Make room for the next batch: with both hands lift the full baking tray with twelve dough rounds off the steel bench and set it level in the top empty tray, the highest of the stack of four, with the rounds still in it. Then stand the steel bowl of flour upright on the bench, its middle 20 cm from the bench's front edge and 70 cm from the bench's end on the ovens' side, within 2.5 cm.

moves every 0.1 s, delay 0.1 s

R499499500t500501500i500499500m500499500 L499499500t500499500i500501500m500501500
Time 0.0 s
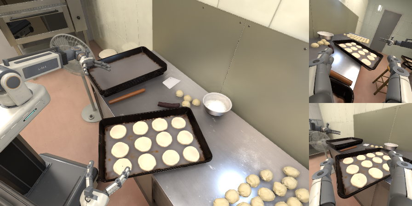C546 R458663326524507597597493477126t500425646i512574647m488574647e421654277 L418657471571507430433477430126t500575645i512426647m488426647e363646491

R500499500500501501500t500509500i500491500m500491500 L503499499500499501500t500491500i500509500m500509500
R501498500500503502500t500512500i500488500m500488500 L508499498500498501500t500488500i500512500m500512500
R502497501499505503500t500511499i500489499m500489499 L516498496501497503500t500489500i500511500m500511500
R503497501498507505500t500508499i500490499m500490499 L522498494501495504500t500492500i500511500m500511500
R505497502498509507500t500506500i500489500m500489500 L530498492501493506500t500494500i500511500m500511500
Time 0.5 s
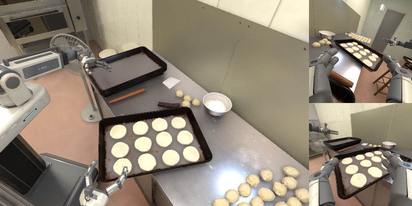C546 R459663326529510595596497471102t500439645i512559647m488559647e419652278 L424657469574511433437475427104t500561646i512441647m488441647e367645488

R507497502498511509500t500506500i500488500m500488500 L536499490501491507500t500494500i500511500m500511500
R508496502498513510500t500506500i500488500m500488500 L541498488501490508500t500494500i500511500m500511500
R508495502497514511500t500507500i500488500m500488500 L544498486501489508500t500493500i500511500m500511500
R508495503497515511500t500508500i500488500m500488500 L546498484501488509500t500492500i500511500m500511500
R509495503497515511500t500509500i500488500m500488500 L546498483501487509500t500492500i500511500m500511500
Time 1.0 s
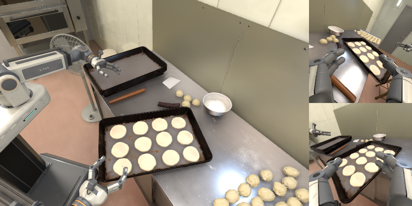C546 R464662327547520586586512450075t500449646i512541647m488541647e412645284 L446658463581523447454469417076t500551646i512458647m488458647e379639477

R509496503497516511500t500509500i500488500m500488500 L544498483501487510500t500491500i500512500m500512500
R509495503496516512500t500509500i500495500m500495500 L543498482501488510500t500491500i500510500m500510500
R509495503496515512500t500509500i500495500m500495500 L543498481502488509500t500491500i500505500m500505500
R509495503497515511500t500512500 L542498480502488509500t500489500i500503500m500503500
R509495504497515511500t500502500 L540498479501488510500t500500499
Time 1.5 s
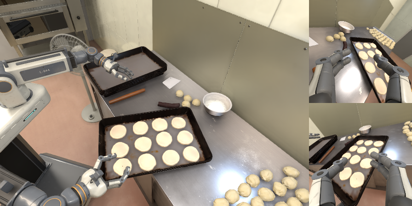C546 R470660328562536569566524428049t500464646i512530647m488530647e408636294 L468658454585539465478466409051t500537646i512469647m488469647e395632461

R509495504497516511500t500509498i500491498m500491498 L539498478501488510500t500494498i500507498m500507498
R510495504497515512500t500502500i500499500m500499500 L538498477501488509500t500495500i500501500m500501500
R510495503497515512500t500509498i500495499m500495499 L537498477502488509500t500495500
R509495503497515511500t500501501i500504501m500504501 L534497477501489508500t500499500i500499500m500499500
R508495503497514510500 L531498478501490508500t500498500i500499500m500499500
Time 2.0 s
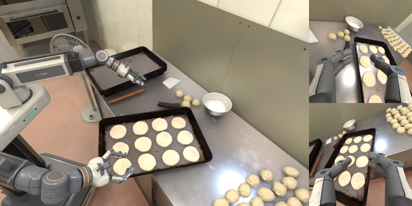C546 R475659330569552551541530414037t500471644i512525646m488525646e408628303 L486658444583553482501467406043t500532645i512472647m488472647e409626448

R507495503497512508500 L526498480501491507500
R507495502498510507500 L521498483501492506500
R504497502499507506500 L515498487500494504500
R503498501499505504500 L510498491500496503500
R501498501499503502500 L506499494500498502500
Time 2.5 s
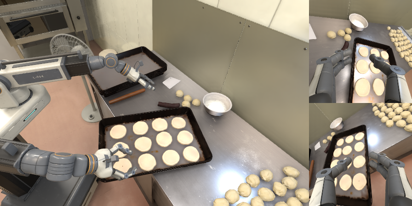C546 R479658330569563537521531407042t500470646i512529647m488529647e411621312 L498658435579561494517469407041t500530645i512471647m488471647e424621435

hold
hold
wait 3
R498498500 L498498500
L498497500
L498497500
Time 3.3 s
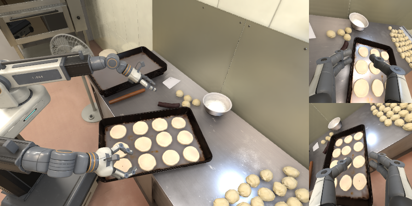C546 R479658331569564535519531407042t500470646i512529647m488529647e412620313 L499658434578562495519469407041t500530645i512471647m488471647e426621433

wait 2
L499499500
R499503500e500504500 L499503500e500504500
R499509500e500511500 L499510500e500511500
R499517500e500518500 L499517500e500519499
R499523500e500524500 L499523500e500524500
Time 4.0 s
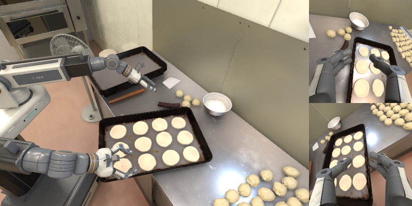C546 R479660331569564535519531407042t500470646i512529647m488529647e412622313 L499660434578562495519469407041t500530645i512471647m488471647e426622433

R499524500e500525500 L499524500e500524500
R499521500e500522500 L499521500e500522499
R499518500e500520500 L499518500e500520499
R499520500e500522500 L499520500e500521499
R499519500e500521500 L499519500e500520499
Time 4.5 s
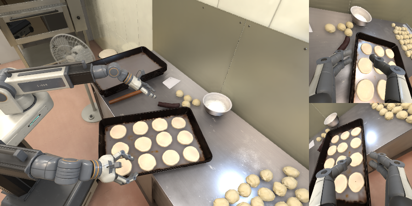C546 R479672331569564535519531407042t500470646i512529647m488529647e412634313 L499672434578562495519469407041t500530645i512471647m488471647e426634433

R499519499e500520500 L499518500e500520499
R499518499e500520500 L499518500e500520499
R499521500e500522500 L499520500e500522499
R499521500e500522501 L499521500e500522499
R499519500e500520501 L499519500e500520499
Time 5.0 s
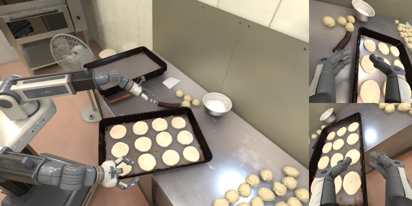C546 R479683330569564535519531407042t500470646i512529647m488529647e412645313 L499683434578562495519469407041t500530645i512471647m488471647e426645433

R499515500e500517500 L499516500e500517499
R499511500e500513500 L499511500e500514499
R499505500e500508500 Le500507499
hold
L499498500
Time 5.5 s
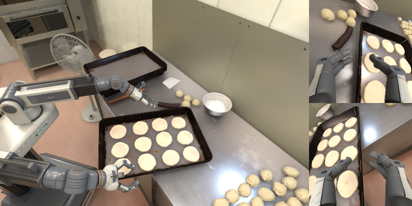C546 R479690331569564535519531407042t500470646i512529647m488529647e412653313 L499690434578562495519469407041t500530645i512471647m488471647e426653433

hold
hold
R500502502t500501500i500499500m500499500 L500503499
R502506504t500505499i500497499m500497499 L503507498t500497499i500503499m500503499
R504511507t500501500i500499500m500499500 L506512496t500498500i500502500m500502500
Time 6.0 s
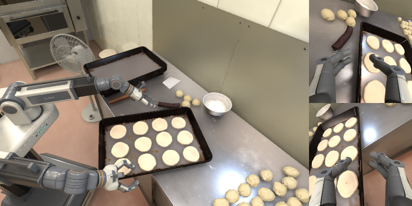C546 R479691331569564535519531407041t500470646i512529647m488529647e412654314 L499691434578562495519469407041t500530645i512471647m488471647e426654433

R506514508t500504499i500497499m500497499 L508515496t500497500i500502500m500502500
R507518509t500499500i500500501m500500501 L509519495t500501500i500499500m500499500
R508521509 L511521495t500500501i500500501m500500501
R507520509 L511520495t500501500
R507517508 L509517496
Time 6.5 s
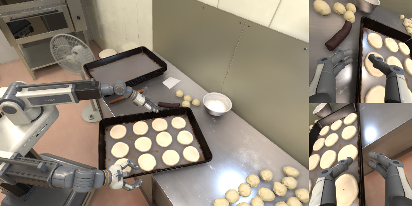C546 R483700335569564535519531407038t500472645i512527647m488527647e416662317 L504701432578562495518469407038t500528645i512473647m488473647e432662431

R505512506 L506512497
R503509504i500500499m500500499 L504508498i500500499m500500499
L502503499
hold
hold
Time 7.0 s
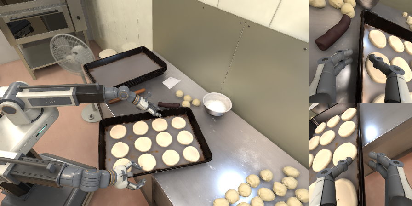C546 R485706338569564535519531407038t500472645i512527646m488527646e418665319 L507706431578562495518469407038t500528645i512473646m488473646e434666431

Rt500504500i500496500m500496500 L499499500t500496500i500504500m500504500
hold
Rt500504500i500496500m500496500 Lt500496500i500504500m500504500
Rt500504500i500496500m500496500 Lt500496500i500504500m500504500
Rt500504500i500496500m500496500 Lt500496500i500504500m500504500
Rt500504500i500496500m500496500 Lt500496500i500504500m500504500
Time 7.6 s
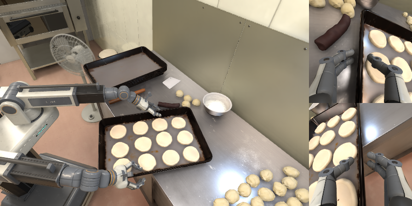C546 R485705338569564535519531407029t500477645i512523646m488523646e418665319 L507706431578562495518469407029t500524645i512478646m488478646e434666431

Rt500504500i500496500m500496500 Lt500496500i500504500m500504500
Rt500504500i500496500m500496500 Lt500496500i500504500m500504500
Rt500504500i500496500m500496500 Lt500496500i500504500m500504500
Rt500504500i500496500m500496500 Lt500496500i500504500m500504500
Rt500504500i500496500m500496500 Lt500496500i500504500m500504500
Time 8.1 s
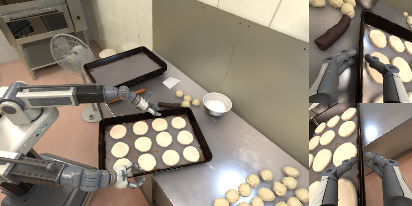C546 R485705338569564535519531407017t500483645i512517646m488517646e418665319 L507706431578562495518469407017t500518645i512484646m488484646e434666431

Rt500504500i500496500m500496500 Lt500496500i500504500m500504500
Rt500504500i500496500m500496500 Lt500496500i500504500m500504500
Rt500504500i500501500m500496500 Lt500496500i500499500m500504500
Rt500499500i500501500m500496500 Lt500501500i500499500m500504500
Rm500496500 Lm500504500
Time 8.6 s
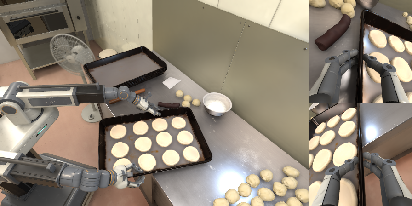C546 R485705338569564535519531407007t500488645i512514647m488511646e418665319 L507706431578562495519469407008t500513646i512486647m488489646e434666431

R500499500m500496500 Lm500505500
Rm500496500 Lm500505500
Rt500505499i500496499m500498499 Lt500491497i500507498m500505498
Rt500513494i500489496m500492496 Lt500497500i500504500m500502500
Rt500502500i500495500m500498500 Lt500499500i500501500
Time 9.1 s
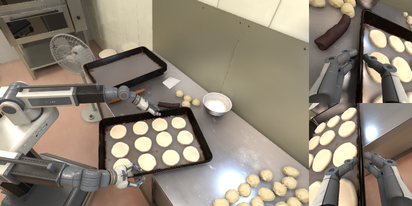C546 R485706338569564535519531407004t500488645i512513646m488506646e418665319 L507706431578562495518469407004t500512645i512487647m488495646e434666431

Rt500505498i500496498m500496499 Lt500492496i500508497m500508497
Rt500513494i500489495m500490495 Lt500483491i500514493m500514492
Rt500521488i500483491m500484491 Lt500479488i500518491m500517490
R499496500i500484493m500485492 L499496500t500480489i500517492m500516491
R498493500t500520489i500484493 L499492500m500516492
R498487499m500485492 L499487500
R498480499t500519490m500484492 L498480500
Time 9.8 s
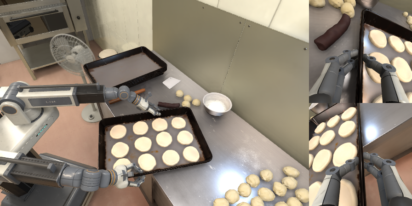C546 R485706338568564535519531407000t500490644i512512646m488504645e418665319 L507706431578563495519469407001t500511644i512488646m488497646e434665431

R498474499 L497474500
R497469499 L497468500
R498467499 L498467500
R498467499 L498466500
R498470499 L498470500
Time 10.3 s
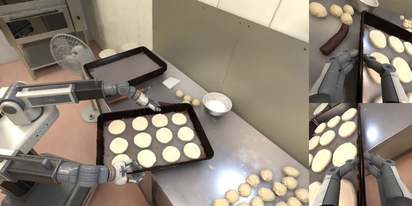C546 R485693338569564535519531407000t500491644i512512646m488504645e418654319 L507694431578563495519469407001t500511644i512488646m488497646e434654431

R498473499 L497473500
R498478499 L497478500
R498482499 L498482499
R497487499 L498487499
hold
